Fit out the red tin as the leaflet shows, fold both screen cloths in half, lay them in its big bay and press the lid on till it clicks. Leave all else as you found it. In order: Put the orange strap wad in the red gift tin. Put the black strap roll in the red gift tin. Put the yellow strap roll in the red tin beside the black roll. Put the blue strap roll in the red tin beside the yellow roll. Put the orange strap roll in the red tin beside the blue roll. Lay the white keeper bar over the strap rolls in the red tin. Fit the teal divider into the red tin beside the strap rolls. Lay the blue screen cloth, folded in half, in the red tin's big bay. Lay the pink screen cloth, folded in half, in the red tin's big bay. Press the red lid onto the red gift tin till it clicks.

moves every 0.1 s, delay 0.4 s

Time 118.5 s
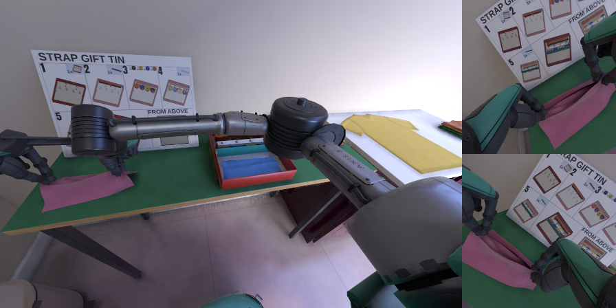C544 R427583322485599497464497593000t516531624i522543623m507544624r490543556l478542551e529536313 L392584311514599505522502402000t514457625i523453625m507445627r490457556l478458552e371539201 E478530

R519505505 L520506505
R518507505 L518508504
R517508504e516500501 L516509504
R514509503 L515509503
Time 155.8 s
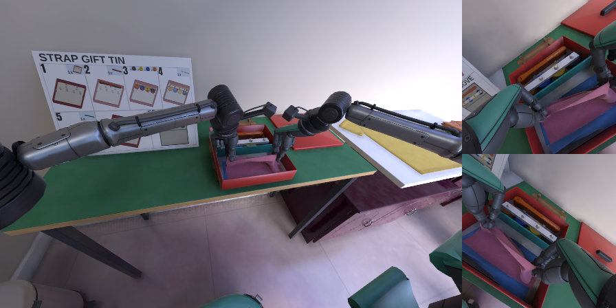C544 R542584345492597477471520594000t515539626i524550625m505548626r490543556l478542551e614532273 L504586340517597483514480403000t514457625i524453625m507444627r490457556l478458552e429536275 E478530

R501481492 L503481488e496483499
R502488489 L504487484
R503499490 L503497487
R502510493 L501505493
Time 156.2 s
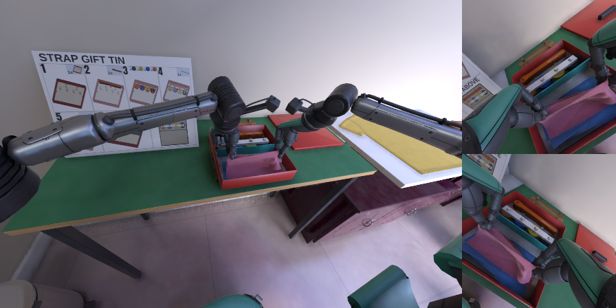C544 R543579345492597477471520594000t515539626i524550625m505548626r490543556l478542551e615531272 L504580339517597483514480403000t514457625i524453625m507444627r490457556l478458552e428534275 E478530

R500517499 L499511502
R498517505 L498512509
R497516510 L497512515e505500501
R497513513 L496511518e507498502
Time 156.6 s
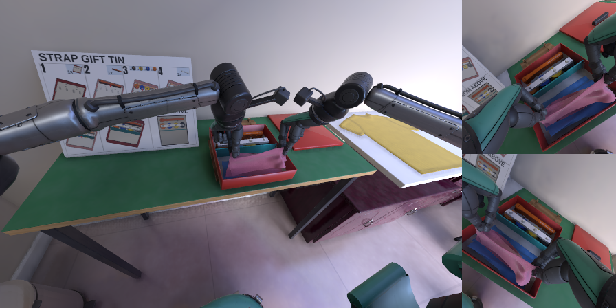C544 R544574341492597477471519594000t515539626i524550625m505548626r490543556l478542551e616531269 L506575333517597483514481403000t514457625i524453625m507444627r490457556l478458552e426529274 E478530

R497510513 L496509518t502489496
R497509511 L497508515t501490497
R498505506 L498504508
L499501502
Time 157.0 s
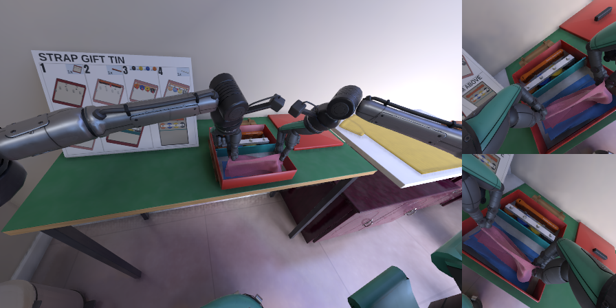C544 R543581343492597477471520594000t515539626i524550625m505548626r490543556l478542551e615531272 L505580338516597482514480403000t514457625i524453625m507444627r490457556l478458552e428530275 E478530

hold
hold
Lt502491497i499503499
Rt501514494i498496498m501497497r500499502l500499501 Lt501496498i500498500m499503497r500501502l501501501
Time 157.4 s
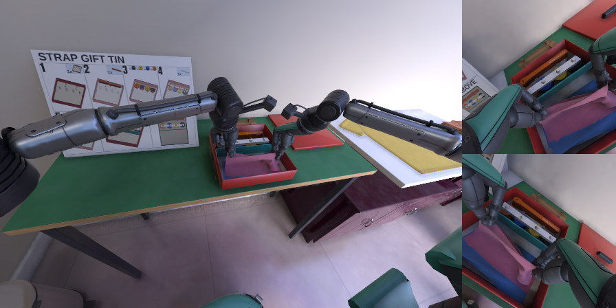C544 R542584347492597477471520594000t515539626i524550625m505548626r490543556l478542551e614532274 L504583342517597482514480403000t514457625i524453625m507444627r490457556l478458552e430531275 E478530

Rt501501497i500507500m501508499r500499504l501499503 Lt501506499i500490501m499497498r500503504l501502505
Rt500491499i499509499m501514500r500498508l501497506 Lt501512500i501486502m500492499r500501506l501503505
Rt500489499i499514499m500515500r500499505l501498507 Lt501514500i500490500m500492500r500501504l500501506
Rt499490501 Li500491499
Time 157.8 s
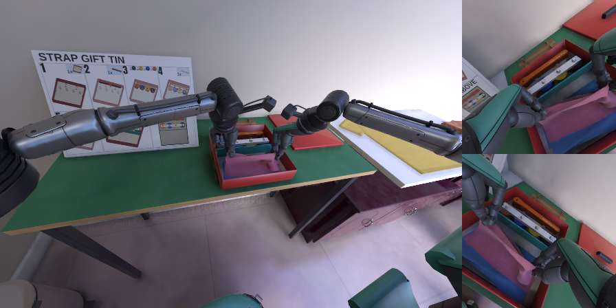C544 R542584347492597477471520594000t515539625i524550625m505548626r490543556l478542551e614532274 L504583343517597483514480403000t514457625i524452625m507444627r490457556l478458552e430531275 E478530

Rt500496500m500504500r500500502 Lt500504500r500500502l500500502
Ri500501500l500500501 Li500496500
Rm500499500r500500502 Lr500500502
Rr500500502 Lr500500502
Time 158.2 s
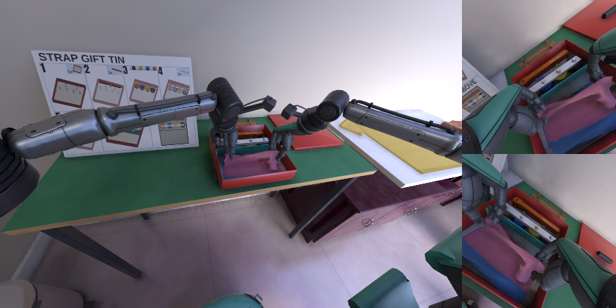C544 R542584347492597477471520594019t515530624i523563625m506564625r490541563l479539558e614532274 L504583343517597483514480403017t515470625i524440626m506436625r490459563l479461559e430531275 E478530

hold
Lr500501501
hold
R501499501 L500498500
R504494506 L499490499
R508487511t500496500i500504500m500504500 L497480499
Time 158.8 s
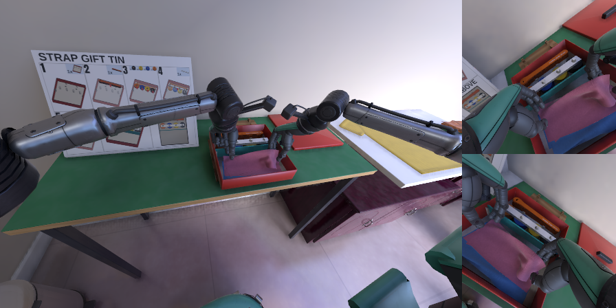C544 R542584347492597477471520594020t515529624i523564625m506564625r490541566l479539559e614532274 L504583343517597483514480403020t515471625i524436625m506436625r490459566l479461559e430531275 E478530

R513480517501500500500t500495500i500505500m500505500 L489469497501502501500
R518478522502501499500 L479464495502504502500
R524486529504501498500 L467471491503505503500e469485489
R529494535505501499500 L457482488503507503500e460490484
R532499538505501499500 L452492487503508503500e454497479
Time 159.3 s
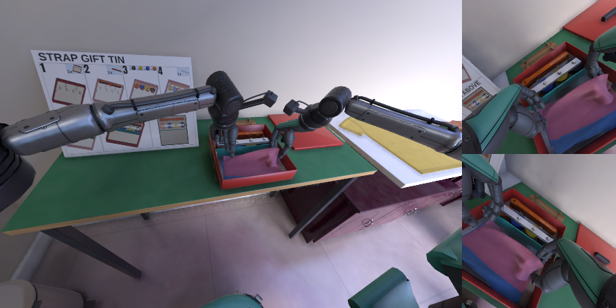C544 R544582349492597477471520594022t515528624i523565625m506565625r490541566l479539559e613532275 L503579342517597483514480403020t515471625i524436625m506435625r490460566l479461559e429530275 E478530

R532500538505501498500 L451497487504508503500
R531500538505501498500 L451500486504508504500
R532499538505502498500e493498513 L450499486504508504500
R532500538505502498500 L451500486504508503500
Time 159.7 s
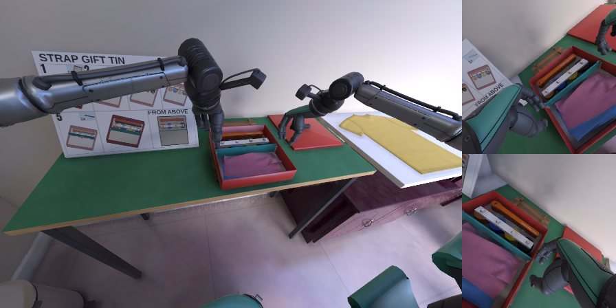C544 R554576362493598482473516595030t515524624i523569625m506569625r490541566l479539559e612532277 L490568340512598486507485401020t515471625i524436625m506435625r490460566l479461559e416525271 E478530

R532499538506501498500 L451500486504507503500
R532501538505501498500 L453501486504507503500e469504465
R531500538505502498500 L456500488504507502500e474503466
R530502537505502498500 L466500491502505502500e481503472
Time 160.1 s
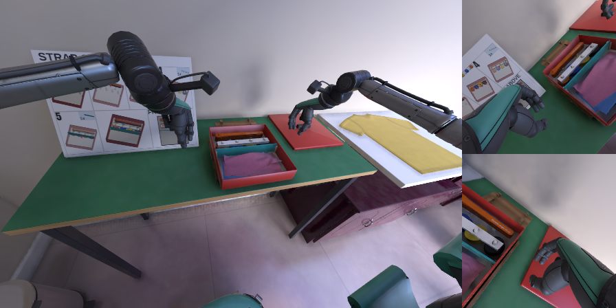C544 R568576378495599488475511596030t515524624i523569625m506569625r490541566l479539559e609532282 L468567334505600492496492400020t515471625i524436625m506435625r490460566l479461559e398526259 E478530

R528503534505501498500 L477499493501503501500e489502482
R522505526504501498500 L489499496501502501500e494501490
R515505517503501499500
R507502509502501499500 L500499500500500500500
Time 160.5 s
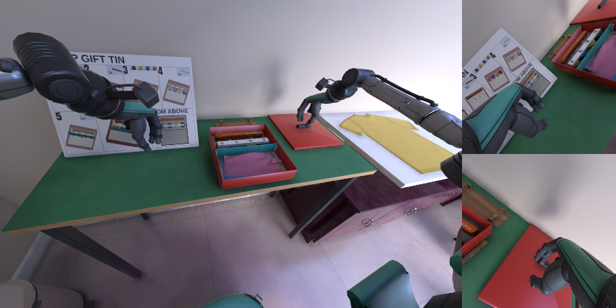C544 R583576396497600495477504597030t515524624i523569625m506569625r490541566l479539559e601532293 L445567329501600499484499401020t515471625i524436625m506435625r490460566l479461559e382528242 E478530

hold
hold
hold
R498491497t500502500i500499500m500498500
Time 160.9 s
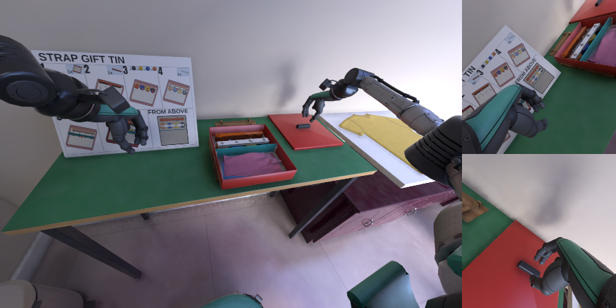C544 R591578406498600499478500598030t515524624i523569625m506569625r490541566l479539559e594533299 L441567327500600500482500402020t515471625i524436625m506435625r490460566l479461559e381528239 E478530

R495485493500499500500t500504500i500496500m500496500
R486486482500496500500m500496500
R476493471500494500500t500503500i500496500m500496500
R470497464500493500500t500503500i500496500m500496500
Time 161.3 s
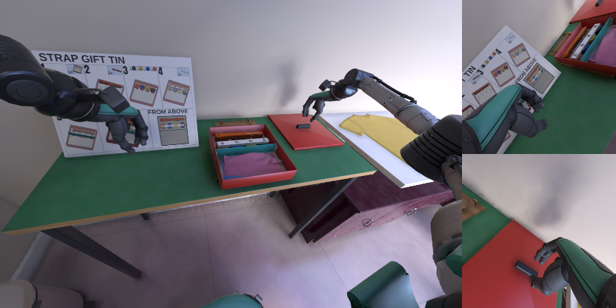C544 R592578406499600500479500598030t515524624i523569625m506569625r490541566l479539559e594533299 L441567327500600500482500402020t515471625i524436625m506435625r490460566l479461559e381528239 E478530

R468499461499493501500i500496500m500496500
R468500461499493501500t500503500i500496500m500496500 L500500500
R468501462499492501500t500503500i500496500m500496500
R467502462499492501500i500496500m500496500
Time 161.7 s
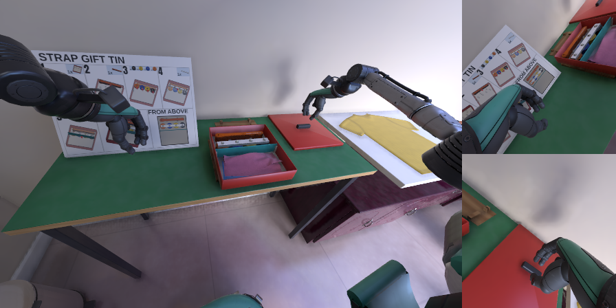C544 R585573398500600501473499596021t515529624i523565625m506564625r490541566l479539559e604532290 L441567327500600500482500402020t515471625i524436625m506435625r490460566l479461559e381528239 E478530

R467502462499492501500t499503500i500496500m500496500
R467503462499492500500t499503500i500496500m500496500
R468504462499493500500t500503500i500496500m500496500
R468505462500493501500t500503500i500496500m500495500
